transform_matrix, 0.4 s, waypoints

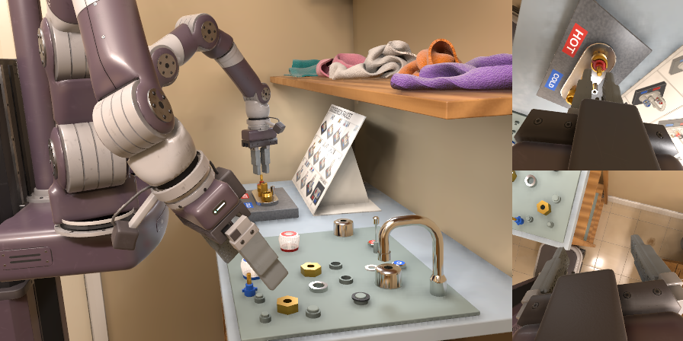R 276 -391 187, 50 23 -83, 43 -90 1, 94. L 399 496 109, 0 0 -100, 91 41 0, 19. Base. Camera 230 -970 423, 10 97 -21, 99 -12 -6
right matrix: 0.751 0.427 0.503 0.276 0.361 -0.904 0.229 -0.391 0.553 0.009 -0.833 0.187; gripper: 0.094
left matrix: -0.412 0.911 0.003 0.399 0.911 0.412 0.005 0.496 0.003 0.005 -1.000 0.109; gripper: 0.019
base: 0.000 0.000 0.000

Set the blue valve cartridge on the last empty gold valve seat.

right matrix: 0.751 0.427 0.503 0.276 0.360 -0.904 0.230 -0.392 0.553 0.009 -0.833 0.187
left matrix: -0.277 0.961 0.006 0.372 0.961 0.277 0.001 0.339 -0.001 0.006 -1.000 0.118; gripper: 0.028
